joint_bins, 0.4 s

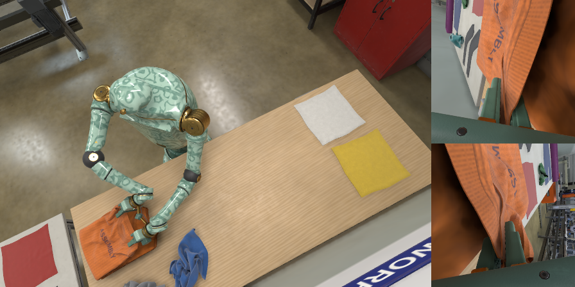R joints 96 -10 -122 73 92 -126 87, 580 -44 925, 67 -59 -45, 33 -30 89, 8. L joints 42 2 -11 79 59 -67 -107, 683 78 923, 67 -58 -46, -34 31 -89, 8. Torso joints 308. Base. Camera 478 573 2189, -31 -20 -93, -33 94 -9

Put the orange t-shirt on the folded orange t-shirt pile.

109 117 127 116 125 106 146 13 110 134 132 135 143 146 103 14 128 128 128 128
